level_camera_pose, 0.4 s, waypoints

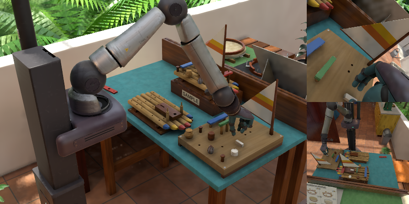R 309 876 1255, -1 100 0, 81 1 59, 23, tips 15 28 125, 23 66 126, 6 66 125, -10 40 66, -22 39 59. Base. Camera 986, -1 50 86, 100 3 0
R577719564499600500581501559023t500500500i500500500m500500500r500500500l500500500 B500500500

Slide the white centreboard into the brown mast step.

R580730561500600500581500559023r500500501
